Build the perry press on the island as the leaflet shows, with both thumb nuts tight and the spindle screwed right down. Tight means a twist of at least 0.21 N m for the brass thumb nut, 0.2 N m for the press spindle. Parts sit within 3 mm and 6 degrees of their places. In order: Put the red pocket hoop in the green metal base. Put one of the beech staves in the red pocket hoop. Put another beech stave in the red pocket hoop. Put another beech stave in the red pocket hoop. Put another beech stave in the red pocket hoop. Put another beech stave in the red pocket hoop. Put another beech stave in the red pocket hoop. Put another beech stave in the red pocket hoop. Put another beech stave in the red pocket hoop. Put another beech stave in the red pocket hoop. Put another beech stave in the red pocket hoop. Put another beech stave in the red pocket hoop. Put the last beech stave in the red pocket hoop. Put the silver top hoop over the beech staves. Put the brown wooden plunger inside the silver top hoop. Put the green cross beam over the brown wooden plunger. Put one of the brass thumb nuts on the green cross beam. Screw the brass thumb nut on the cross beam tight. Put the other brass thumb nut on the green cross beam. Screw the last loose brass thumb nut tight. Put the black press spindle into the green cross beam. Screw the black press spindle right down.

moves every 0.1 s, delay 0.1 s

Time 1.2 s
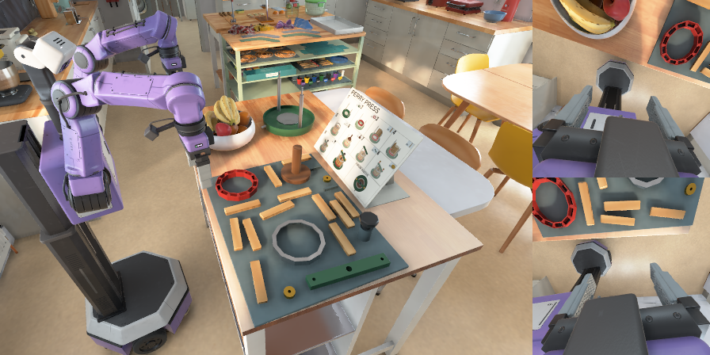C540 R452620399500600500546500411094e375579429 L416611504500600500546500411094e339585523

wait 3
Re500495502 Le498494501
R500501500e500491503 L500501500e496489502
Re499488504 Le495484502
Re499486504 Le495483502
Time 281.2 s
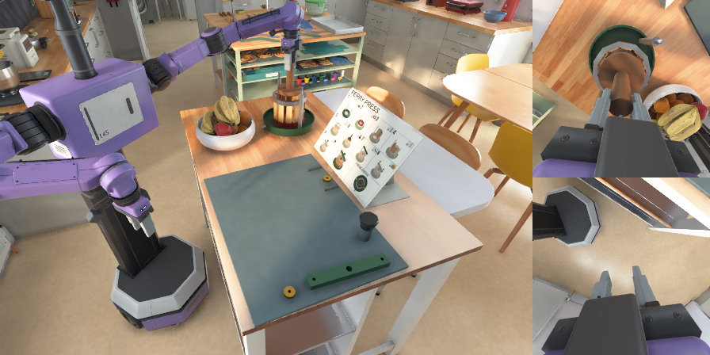C540 R409661389504600507586500449038e329589358 L523620588500600500443500418035e442587580

L499513499
L499528499
L499541500501500501500
L500552500
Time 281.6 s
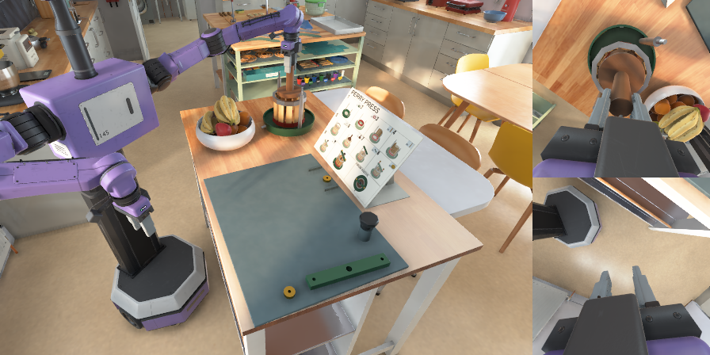C540 R409661389504600507586500449038e329589358 L523624588501600500443500418035e441589582

L500556500
L500552500
L499545500
L499533500
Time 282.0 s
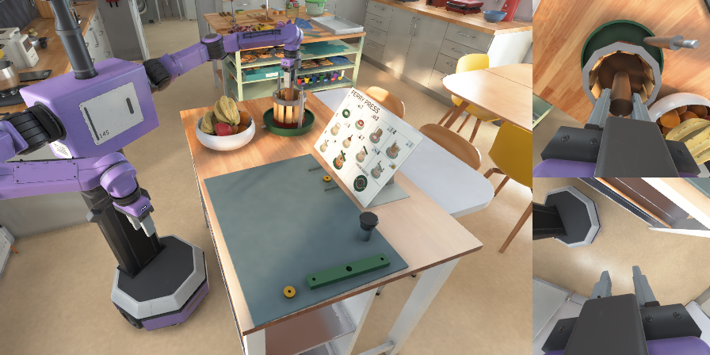C540 R409661389504600507586500449038e329589358 L523642588499600501443500418035e439595585

L498524500
L499517500
L499512500
L500509499
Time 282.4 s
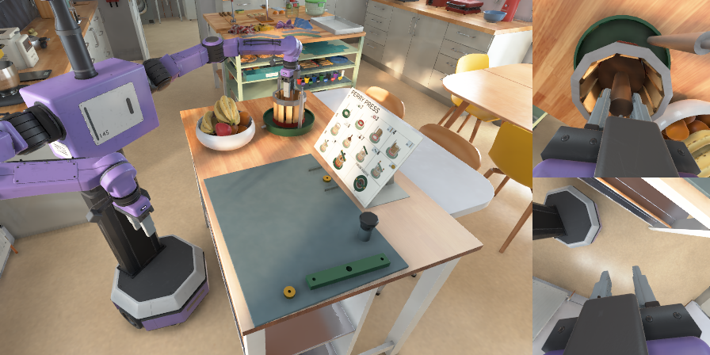C540 R409661389504600507586500449038e329589358 L522652588500600501443500418035e439598587

hold
hold
L499500500
hold
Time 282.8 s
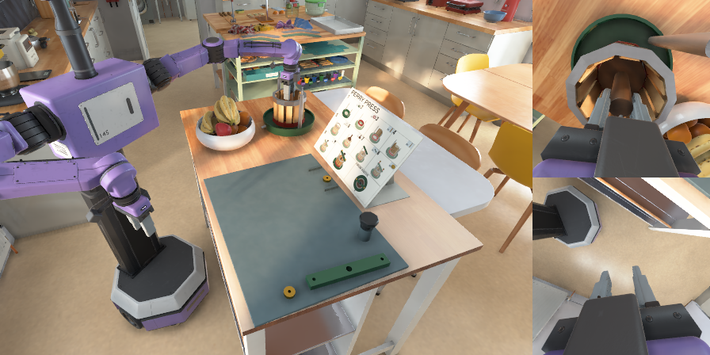C540 R409661389504600507586500449038e329589358 L523655588499600501443500418035e439598587

hold
L500500500500500500514
L500500500500500500511
hold
hold
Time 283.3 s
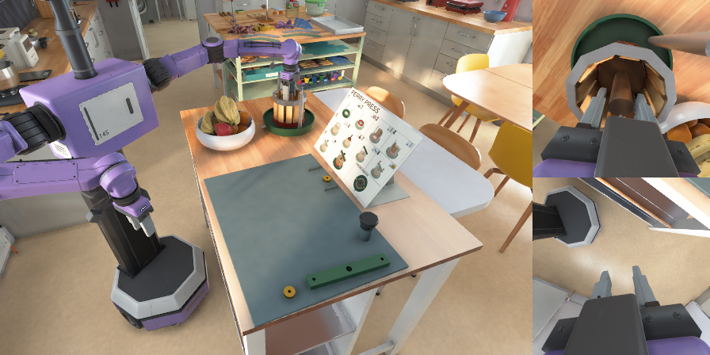C540 R409661389504600507586500449038e329589358 L522655588500600500443500418048e439598587

hold
L500498500
L500494500
L499484500
L499475498500501499500e498499502
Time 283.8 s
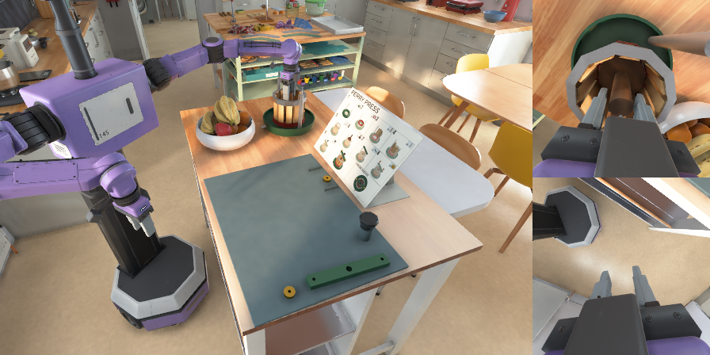C540 R409661389504600507586500449038e329589358 L522654588500600500443500418046e439598587

L495474492500504500500e496502504
L491481484500509500500e493505507
L485491473500515500500
L480496464500520500508
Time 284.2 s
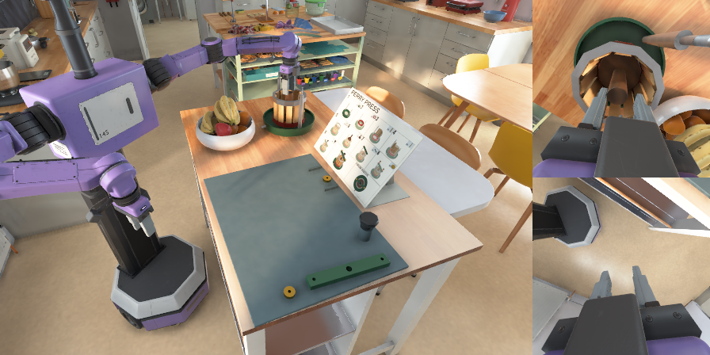C540 R409661389504600507586500449038e329589358 L521646586500600500440500420046e438598588

L477499458500523500500
L475500456500524501500
L475500455499525501500
L475500454499525501500
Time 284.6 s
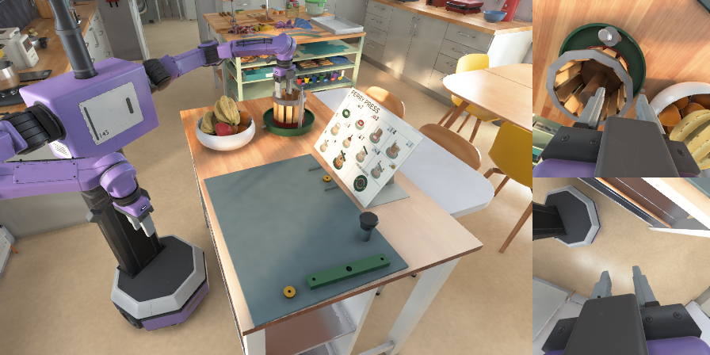C540 R409661389504600507586500449038e329589358 L514646573501600501422501437054e433602592

L475500454499525501500
L474501455500525501500
L474500455500525501500
L474500455500525501500
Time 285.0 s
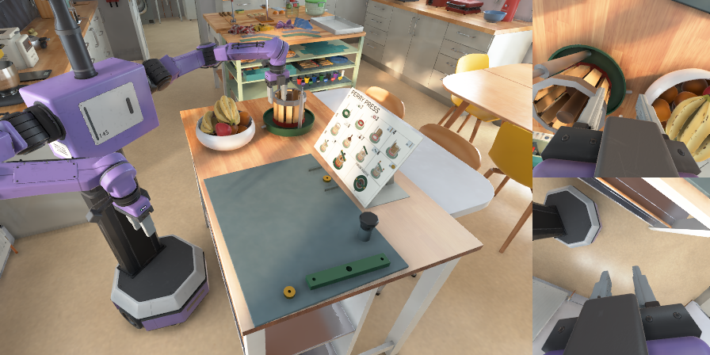C540 R409661389504600507586500449038e329589358 L506645558501600501408501462054e431605594

L475500454499525501500
L475501454499525501500
L475501454499525501500
L475500455500525501500
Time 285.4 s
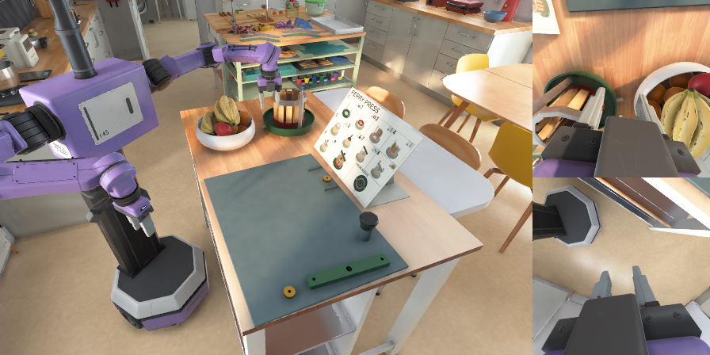C540 R409661389504600507586500449038e329589358 L497646541500600501400500493054e432603593

L475500455499524501500
L475500455499524500500
L474502455499524500500
L475506455500525500500
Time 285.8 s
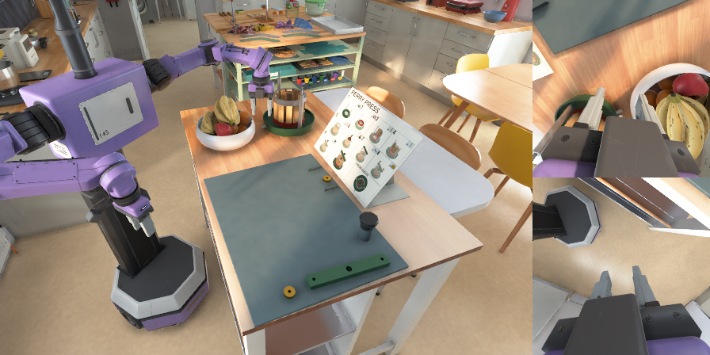C540 R409661389504600507586500449038e329589358 L489646528500600500402500518054e435600591

L475518455500525501500
L475532455500525501500
L476546457499524501500
L478552461499522500500
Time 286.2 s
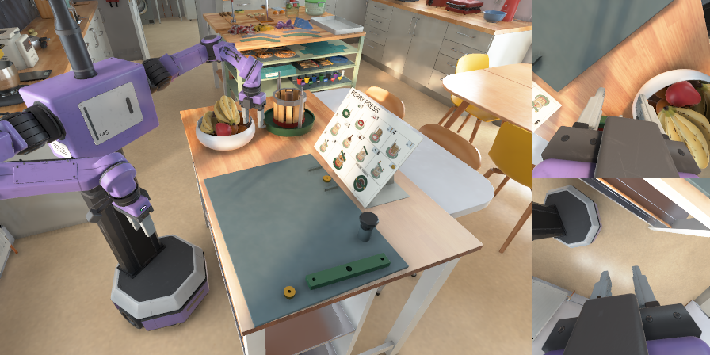C540 R409661389504600507586500449038e329589358 L481650513500600501411499546054e440595585

L482548468499518500500
L486538476499513500500e514503483
L492523485499508500500
hold
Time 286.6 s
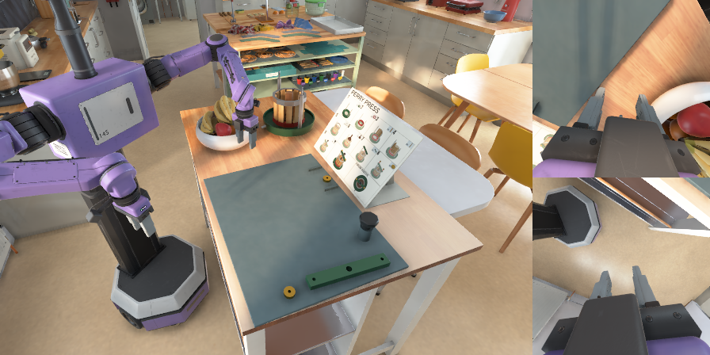C540 R409661389504600507586500449038e329589358 L474666501499600501424499565054e446593578

hold
hold
hold
B500500497
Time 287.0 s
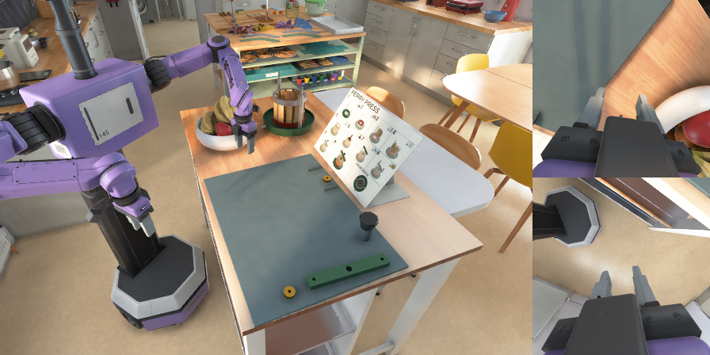C540 R409661389504600507586500449038e329589358 L473669499499600501426499567054e447594576

B500500487
B500500473
R499500499 L500500499 B500500459
B500500447
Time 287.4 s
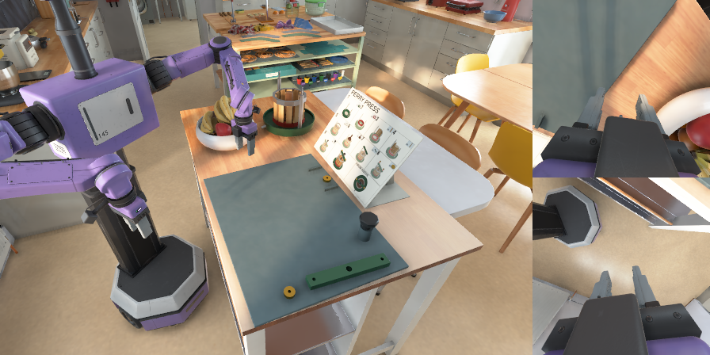C540 R406661387505600506584500446038e324589359 L474669495499600500428499570054e450594573

R498500498 L499500498 B500500436
B500500428
L499500499 B500500424
R499500500 B500500422
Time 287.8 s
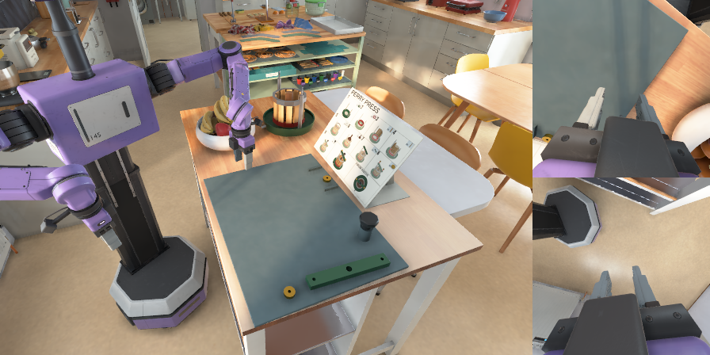C540 R386661377506600506573500432038e302589364 L472669472499600501441499581054e462594553

B500500422
B500500425
B500500432
B500500441
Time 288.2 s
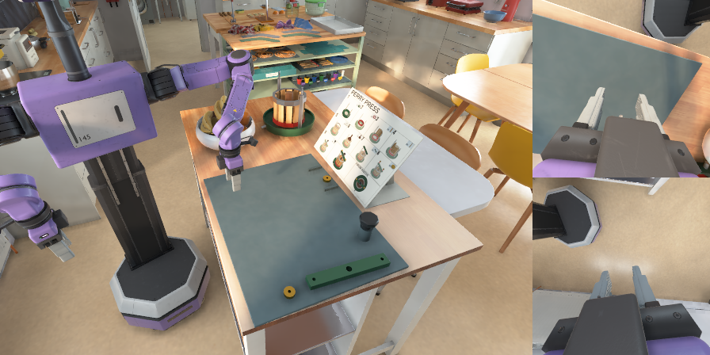C540 R360661370507600504556500417038e274589376 L465669443500600501461499592054e473594524

B500500452
L501500501 B500500464
R502500501 B500500478
L501500501 B502500491
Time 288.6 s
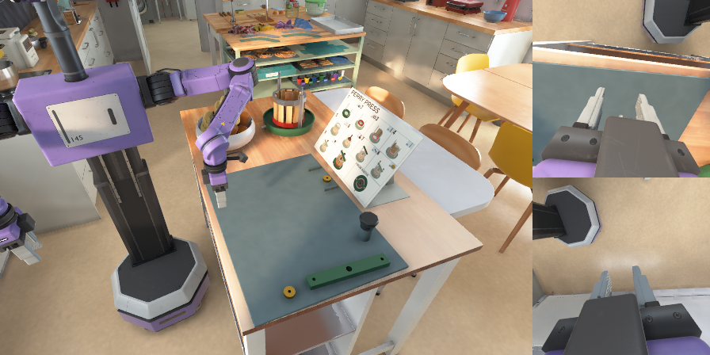C540 R342661368508600503544500410038e258589387 L456669426500600501474499597054e476594505

L502500502 B509500501
R502500500 B522500505
L502501499 B536500507
B548500509
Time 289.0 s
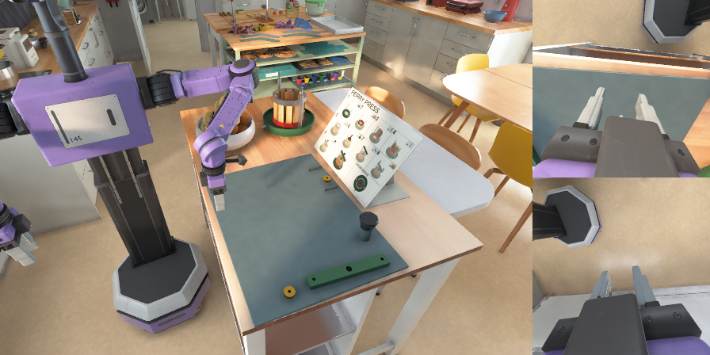C540 R343660365508600502543499410038e261589380 L458668421500600500475500597054e480595497

B557501511
R501501497 L501501497500500500500 B563501512
B565501511
B565501510
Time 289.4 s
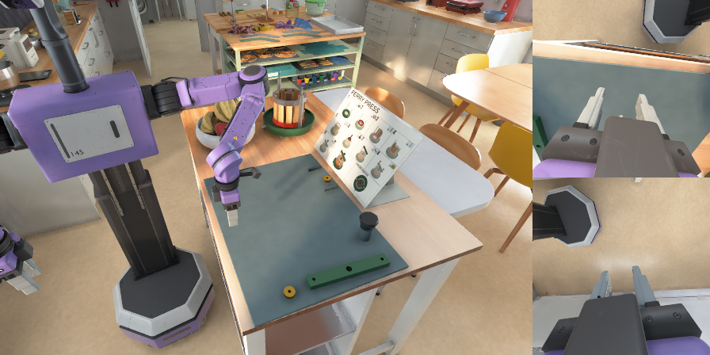C540 R356661345507600503546500411038e272589362 L469669405500600501472499596054e488594485

B561501511
B554501509
B544500507
B532500504
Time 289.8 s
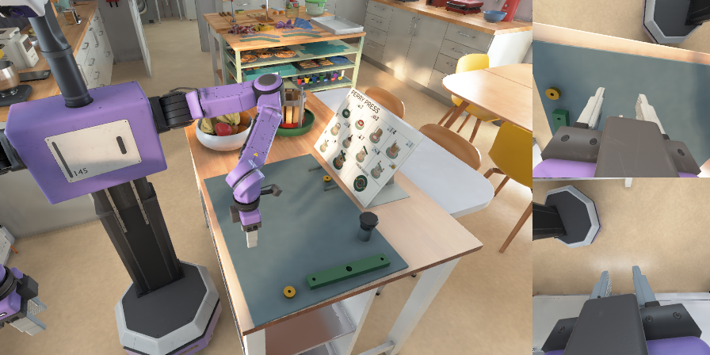C540 R372661323507600504548500412038e287589337 L484669386500600501469499595054e499595467

B518500503
hold
hold
hold
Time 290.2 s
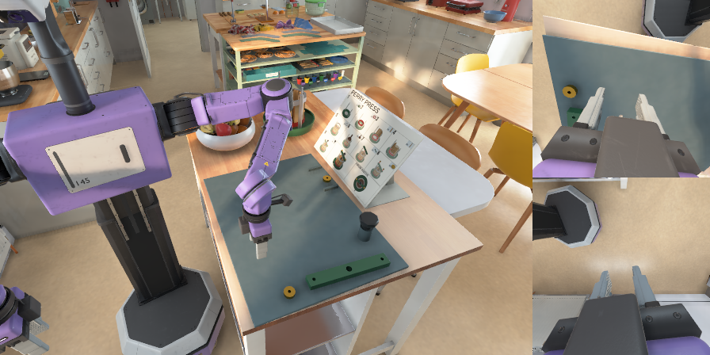C540 R378661315507600504549500413038e293589328 L488669379500600501469499595054e503595460

hold
hold
L508501498
L517500498
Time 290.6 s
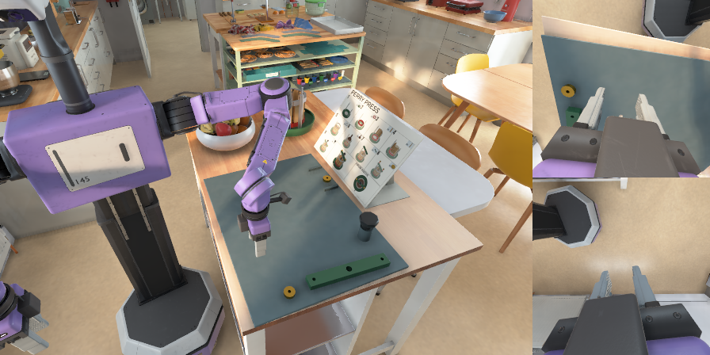C540 R377661315507600504549500413038e293589329 L488669380500600500469500595054e503595460

L534499496
L549499494
L561500491
L567501490
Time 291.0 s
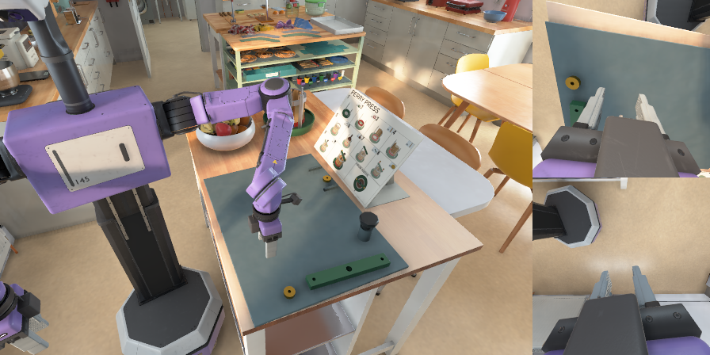C540 R377661316507600503549499413038e293589329 L497669379500600500469500595054e503595460

L569500490500501500500
L569499491
L569499491e501504475
L569499490
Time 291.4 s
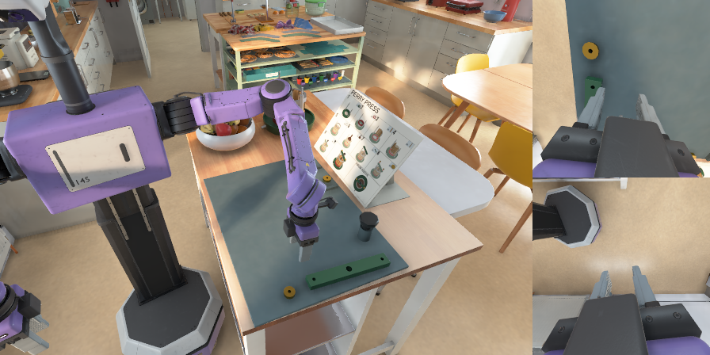C540 R377661316507600503549500413038e293589329 L520669376499600501469499595054e503594455

L569500490
L565501490
L554507492
L540514494
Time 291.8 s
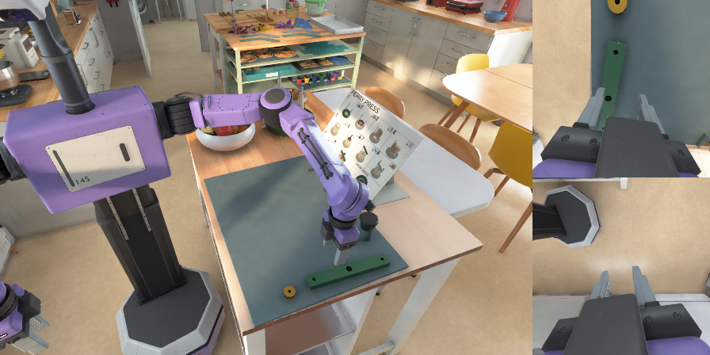C540 R377661316507600503549500413038e293589329 L543669372498600501469499595054e503596443

L523520496
L511521498
L503515499
L501508500
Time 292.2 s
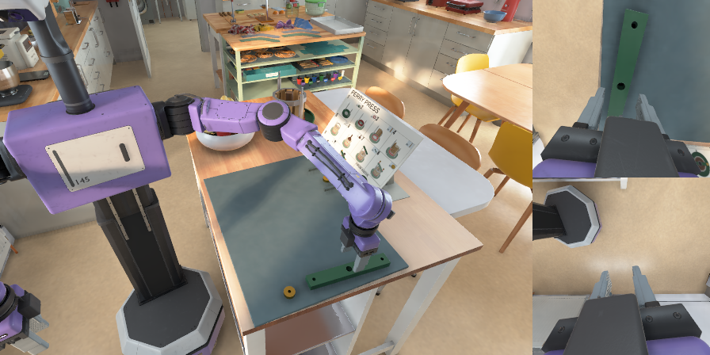C540 R377661316507600504549500413038e293589329 L553675371499600501469499595054e501601434

hold
hold
hold
L499503500500501499500
L497508500500502499500
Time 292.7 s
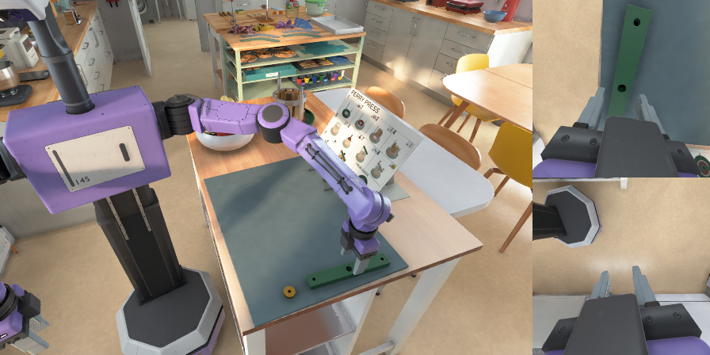C540 R377661316507600504549500413038e293589329 L553677371499600500469499595054e501602433

L497518500
L498527500
L499529500
L500525500
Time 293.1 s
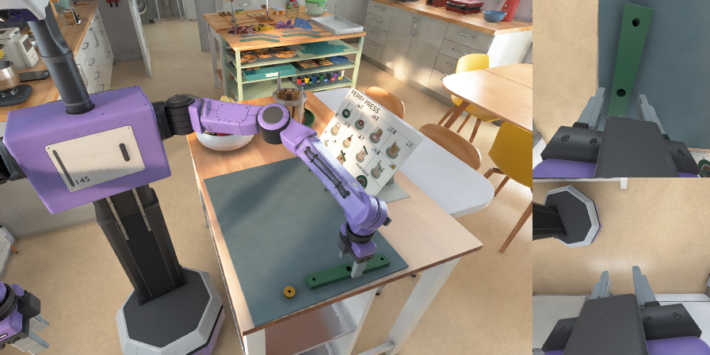C540 R377661316507600504549500413038e293589329 L553681371500600501471500596054e501603433

L500516500
L500508500
hold
hold
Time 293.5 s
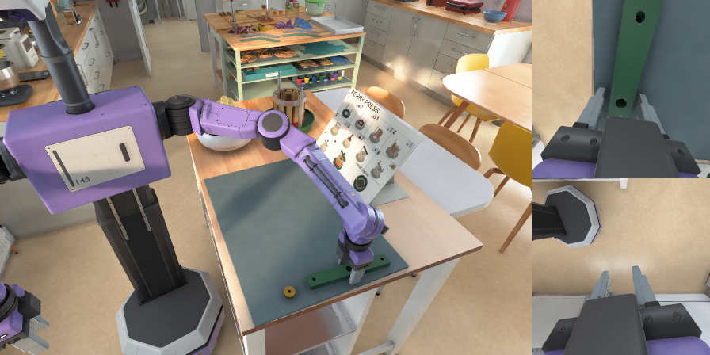C540 R377661316507600504549500413038e293589329 L553688371500600501471499596054e501607431

hold
L500500500500500500460
L500500500500500500460
L500499500500500500463
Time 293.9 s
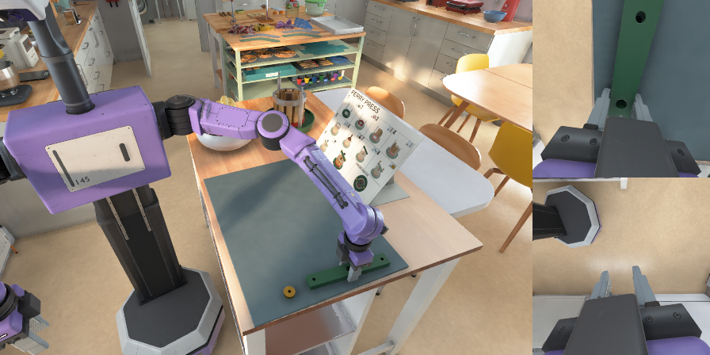C540 R377661316507600504549500413038e293589329 L553688371500600500471500596036e501607431

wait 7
L500491500
L499481500e503494508
L494463500499497500500
L487448502499493500500
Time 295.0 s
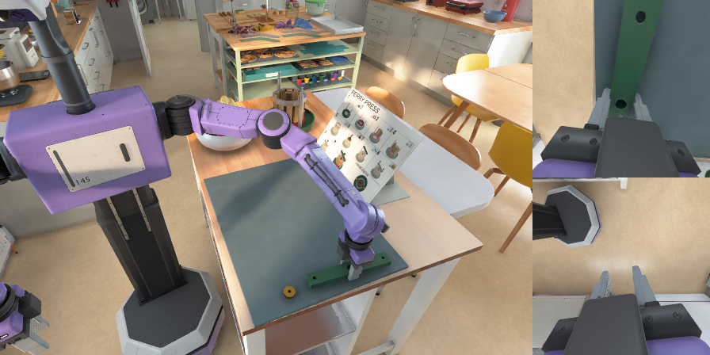C540 R378661315507600504549500413038e293589329 L553686371500600500471500596036e501606432

L477436504500488500500
L468434505500484500500
L460438506500480500500
L456446506500477501500
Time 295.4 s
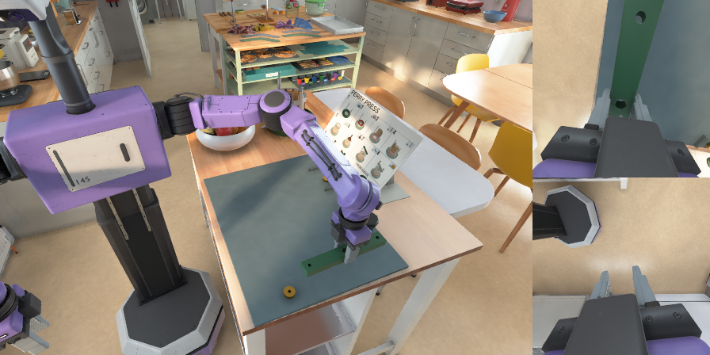C540 R377661316507600504549500413038e293589329 L545666372501600500458501591036e503596441

L454461507501476501500
L453475507501476501500e499491523
L453488508501476501500e499495521
L453495507500476501500e499497519
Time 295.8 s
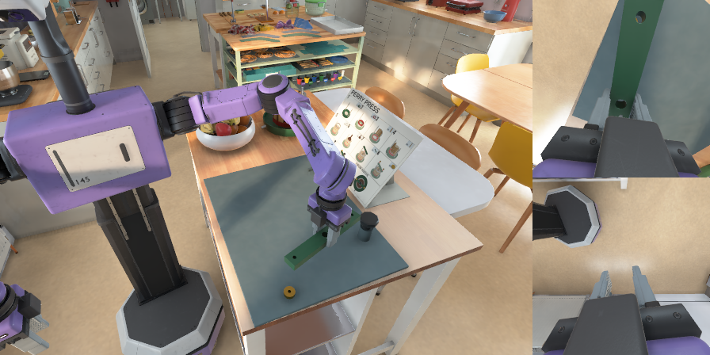C540 R377661316507600504549500413038e293589329 L530654374501600500434501575036e502589452

L453498507500476501500e499498516
L452499507500475501500e499498513
L452498507500475501500
L452498507500475501500
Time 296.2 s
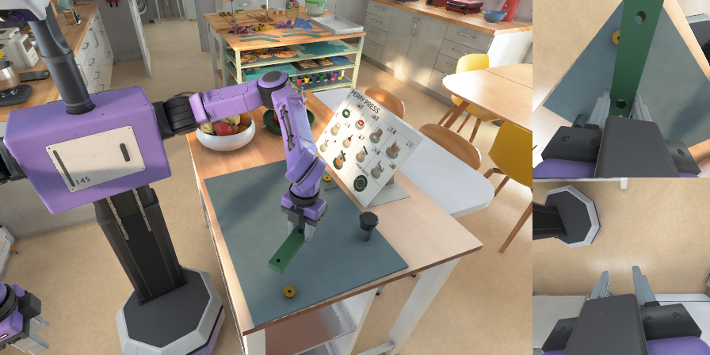C540 R378661316507600504549500413038e293589329 L515653376501600500416500554036e502588458

L452498507501476500500
L453499507501476500500
L454499507501477500500
L458499506500478501500
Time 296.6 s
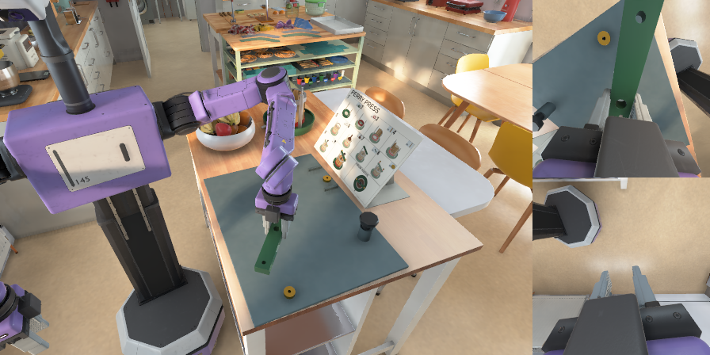C540 R377661316507600504549500413038e293589329 L499653378501600501404501528036e501587461

L467498505500483501500
L477499504500488501500
hold
hold
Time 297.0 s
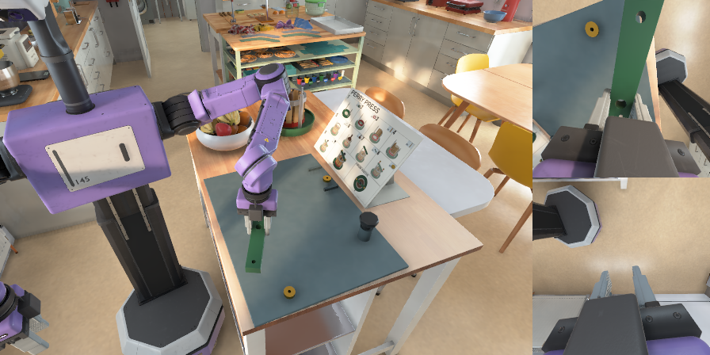C540 R377661316507600504549500413038e293589329 L489653380500600501400500509036e501584462

hold
L499498500
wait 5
L499499500
hold
hold
hold
B499500500
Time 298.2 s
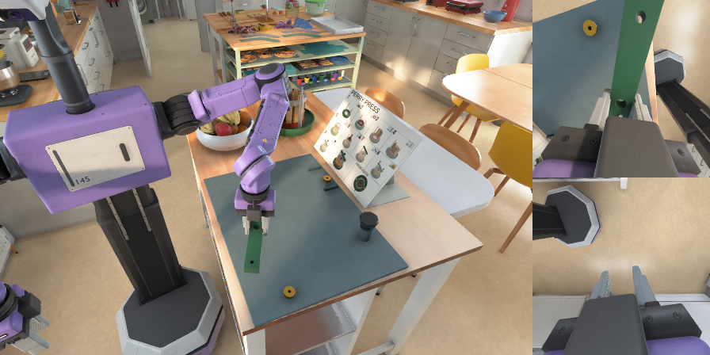C540 R377661316507600504549500413038e293589329 L488653380500600501400500508036e500584461

B492500500
B479500500
B464500500
B451500500
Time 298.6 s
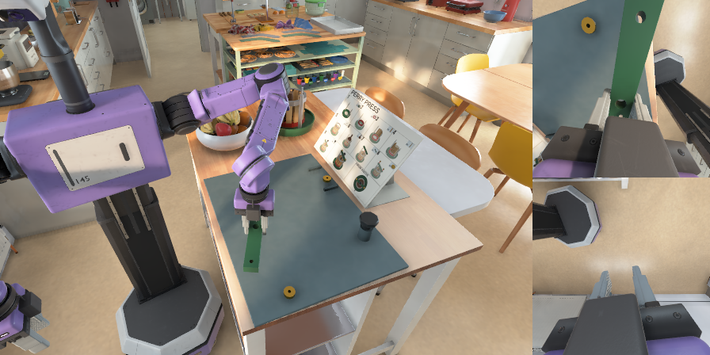C540 R376662319507600504549500413038e289589335 L486654383499600502400499508036e497584468

B442500500
B438500500
B439500500
B444500500
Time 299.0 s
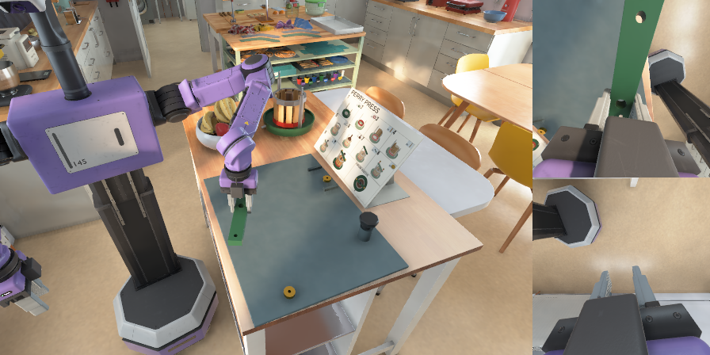C540 R365661338507600503549500413038e280589351 L475653403500600501400500508036e488584484

B453500500
B465500500
B480500500
B493500503
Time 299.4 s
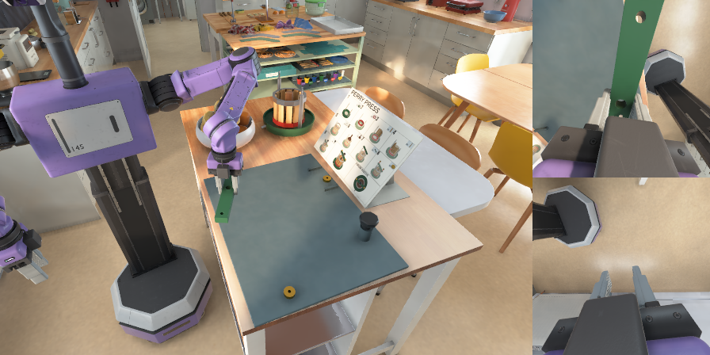C540 R354661357507600503549499413038e269589370 L464653422500600500400500508036e477584503

B500500514
B501500529
L501499501 B501500545
R501498504 L500497505 B500500558
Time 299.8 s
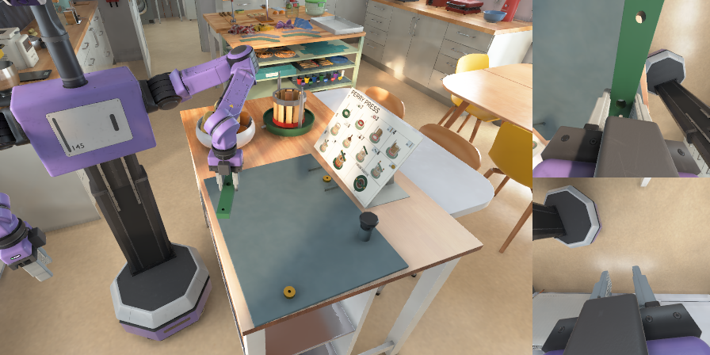C540 R358662356507600504552500415038e273589367 L467654425500600501400500504036e476584508

L500497506 B500500568
B500500574
B500500576
B500500575
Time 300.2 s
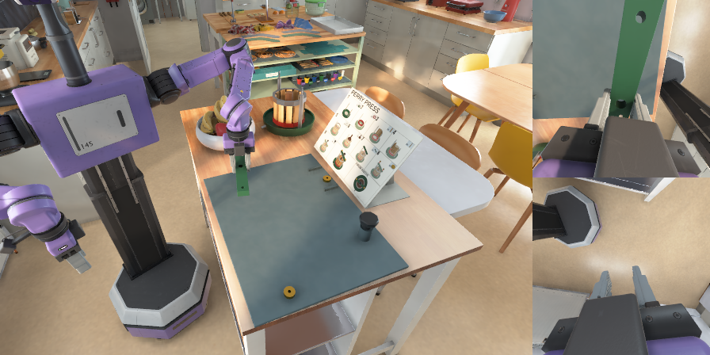C540 R381661362506600505567499426038e295589356 L474653450500600500401500486036e469584532

B500500571
B500500563
B500500552
L499498499 B500500538
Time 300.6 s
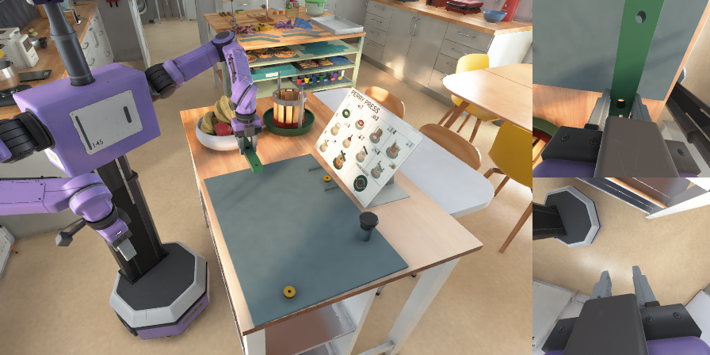C540 R404661371505600506581500441038e322589348 L478653476499600500406499466036e455585555

B500500522
R498500498 L499498497
L499498497
hold
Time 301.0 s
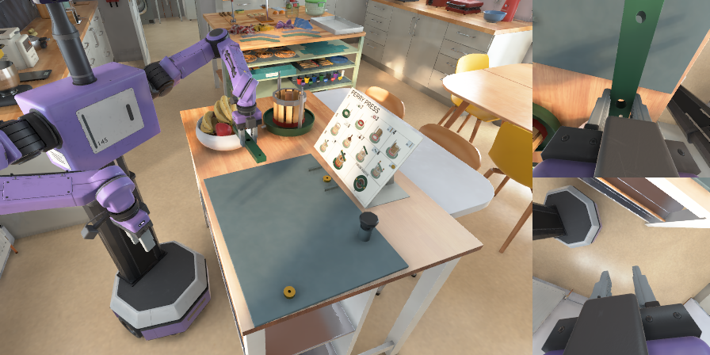C540 R412661376504600506585500447038e332589347 L478653486499600500409499459036e449584563

hold
hold
L502491508
L503482516
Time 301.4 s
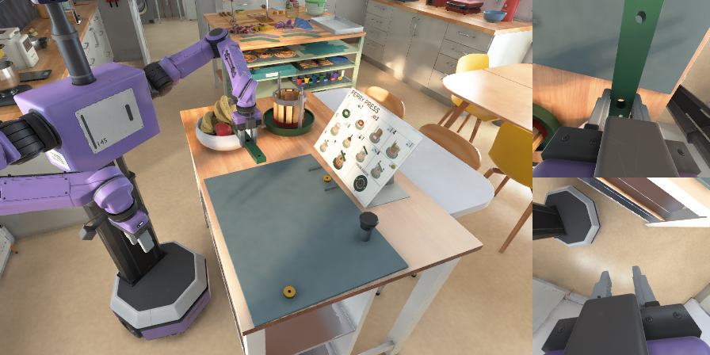C540 R412661376505600507585500447038e331589347 L478653485499600501409500459036e450584563

L506467529
L509457540
L511450547
L512449551e482528526
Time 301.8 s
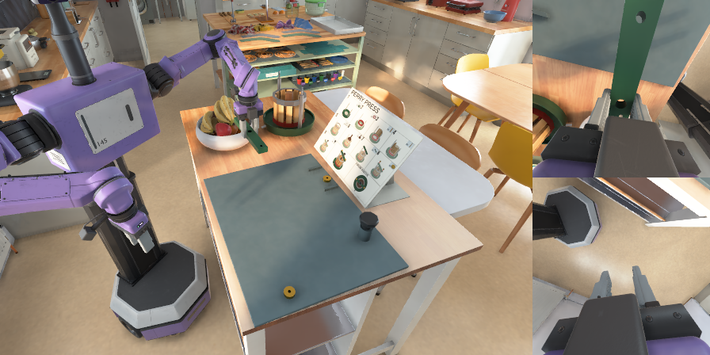C540 R412661376505600507585500447038e331589347 L480645493500600500409500459036e445587570

L514452554e485531521
L515458557e487533518
L517470562501499500500
L517482565
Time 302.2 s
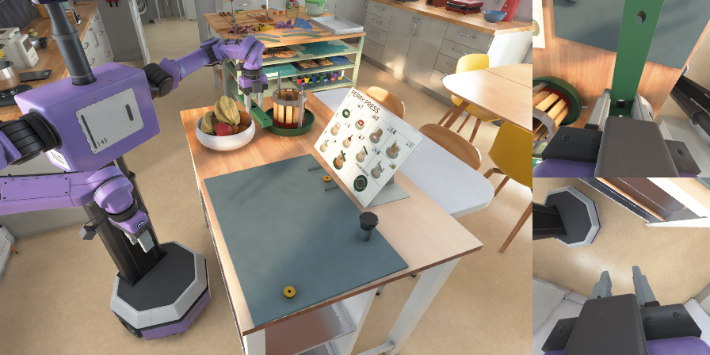C540 R412661376505600507585500447038e331589347 L484629511499600500409499459036e439597578

Re500500500 L517491568e483530513
L517496568e483522513
L517498568e481511513
L517499567e482503512
